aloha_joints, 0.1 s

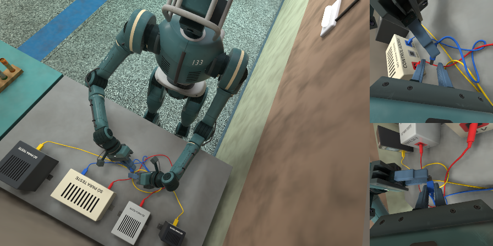R joints 39 27 -44 88 71 -60 -150, 540 -46 102, 27 69 -67, 17 -72 -67, 15. L joints 41 -3 -14 62 54 -84 44, 569 -21 99, 6 -77 -64, -41 56 -72, 30. Torso joints 492. Base. Camera 672 79 1091, -41 3 -91, -33 93 18
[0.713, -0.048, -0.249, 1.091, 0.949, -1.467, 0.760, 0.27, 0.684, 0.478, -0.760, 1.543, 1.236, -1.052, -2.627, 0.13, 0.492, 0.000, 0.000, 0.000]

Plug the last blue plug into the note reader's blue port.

[0.708, -0.016, -0.233, 1.152, 0.961, -1.517, 0.794, 0.30, 0.674, 0.499, -0.757, 1.566, 1.219, -1.045, -2.615, 0.00, 0.492, 0.000, 0.000, 0.000]
